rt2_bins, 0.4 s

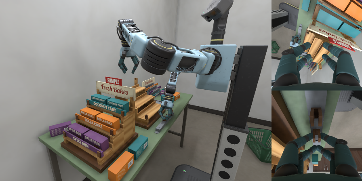R 305 44 29, 1 43 -90, -100 1 0, 11, tips 19 -14 130, 19 14 131, -19 5 127, -19 -5 127. L 443 282 407, 9 -23 -97, 93 37 -1, 30, tips 19 23 131, 19 -23 131, -19 -23 131, -19 23 131. Base. Camera 6 907 532, 51 -80 -31, -85 -53 0

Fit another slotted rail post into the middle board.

0 130 129 164 128 128 128 255 128 127 128 128 128 128 128 129 129 128 128 128 128 128 128 128 128 128 186 128 128 128 128 128 128 128 128 128 128 128 128 128 128 128
